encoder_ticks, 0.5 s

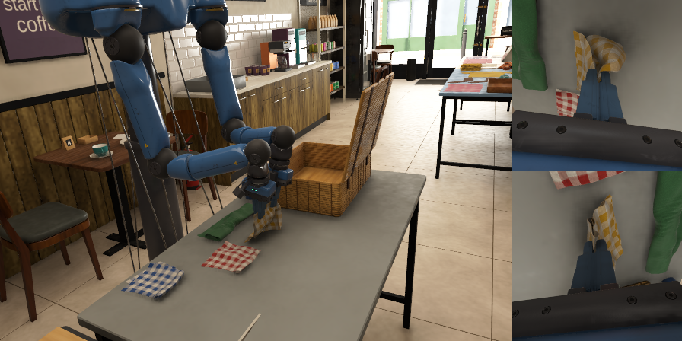R joints -11 4 100 12 -111 -74, 420 -102 901, -15 17 -97, -99 1 16, 3. L joints -27 11 92 14 -106 -59, 419 -17 901, -16 -18 -97, 99 -1 -16, 4. Torso joints 767. Base. Camera 996 -1052 1451, -49 80 -34, 87 49 -7
1920,2098,3191,2190,782,1209,3,1738,2171,3099,2207,837,1381,4,767,0,0,2048

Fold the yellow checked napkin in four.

1926,2125,3147,2189,793,1200,0,1751,2195,3053,2212,852,1366,5,767,0,0,2048
